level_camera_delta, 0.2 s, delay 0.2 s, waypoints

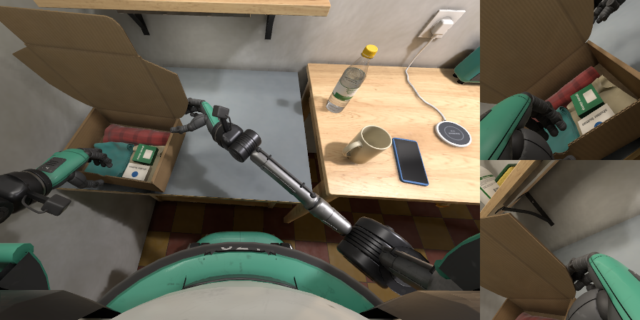R -173 402 342, -96 26 6, 6 0 100, 70, tips 15 4 125, 21 89 126, 4 89 125, -12 90 122, -27 92 108. L -372 455 195, 2 99 16, -14 16 -98, 34, tips 15 -22 124, 21 -71 125, 4 -71 125, -13 -72 122, -28 -74 109. Base. Head 0 55. Camera 545, 0 89 46, 100 0 0

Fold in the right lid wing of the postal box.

R500500500500501500499t500500500i500500499m500499500r500500500l500500500 L509504500501499500501t500500500i500500500m500499500r500500500l500500500 B499500500 E500498
